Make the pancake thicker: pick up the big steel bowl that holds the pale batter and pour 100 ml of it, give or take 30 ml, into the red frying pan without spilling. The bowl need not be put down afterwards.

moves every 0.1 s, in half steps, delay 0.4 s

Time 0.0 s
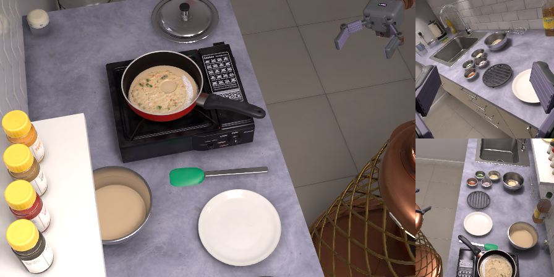C557 R577719447446507416423536553096e666696485

hold
R494504497501500499500
R486508492504500499500
R467514482510500499500
R449522472514498497500
R432528463518498496500
R422532459521500496500
R416532454523500497500
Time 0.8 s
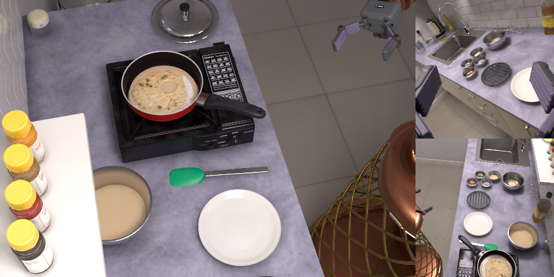C557 R575720446446509416423535554096e664696485

R414532454524502496500e414470476
R412532455524502496500e411468468
R411532451525502497500
R405532451525502497500
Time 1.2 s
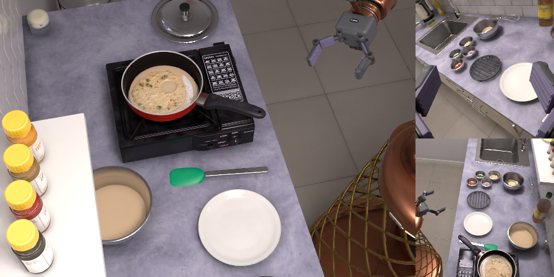C557 R561726438449522417423530556096e651692486

R404532447528502497500
R397532448528502497491
R395536444528502497500
R394538445528502497483
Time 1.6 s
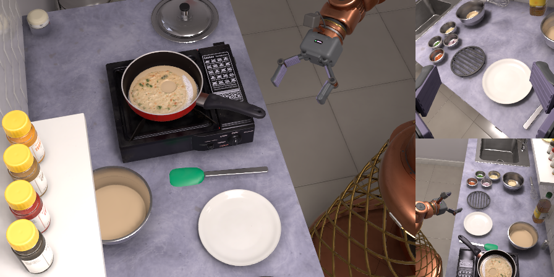C557 R542733428451538421422522559096e631686481

R397540445528502497500
R395540447528502497486
R397544445528502497500
R395546447528502500485
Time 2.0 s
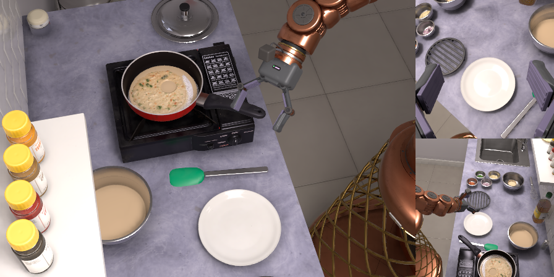C557 R521740416454555430422513561087e608681467

R397552448528500500500
R401558449527500498487
R409560452524500498500
R421558458523500500500
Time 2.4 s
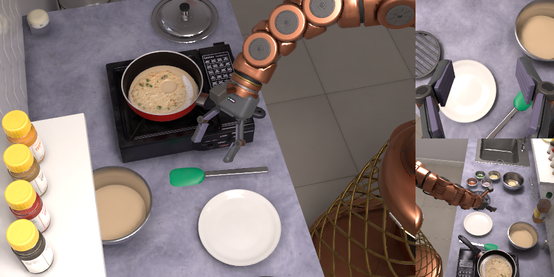C557 R500749405457570443422503562068e585682446

R425556462520500500491
R431558462518500501500
R436560465517498500500e431568473
R440560469517498500500e432570475
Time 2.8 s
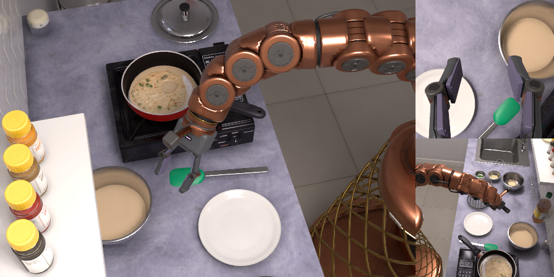C557 R480761394461582458421493561052e565692429

R442558473516500499500e436576476
R455550478513500501500e449568478
R467534485508500503500e466550483
R482520493504500501500
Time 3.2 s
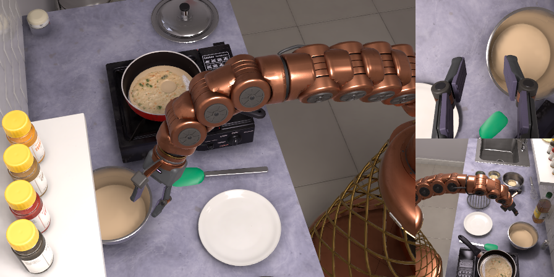C557 R466772386463588470420486558043e549707422

R493510499
hold
hold
hold
